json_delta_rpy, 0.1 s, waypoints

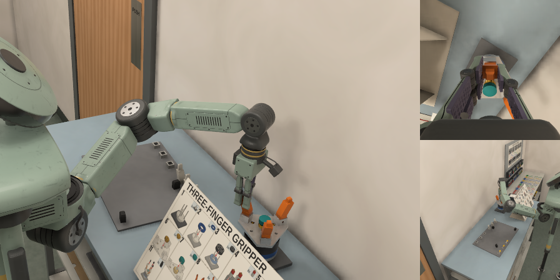R 706 -113 178, 0 0 -100, 91 42 0, 21. Base. Camera -15 -936 1014, 49 70 -52, 84 -53 9

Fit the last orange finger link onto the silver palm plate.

{"arm": {"position": {"x": 0.1, "y": 0.0, "z": 0.2}, "rotation": {"roll": 0.6, "pitch": 0.3, "yaw": 0.5}, "grip": 0.26}, "base": {"forward": -0.2, "left": 0.0, "turn_left": 0.0}}
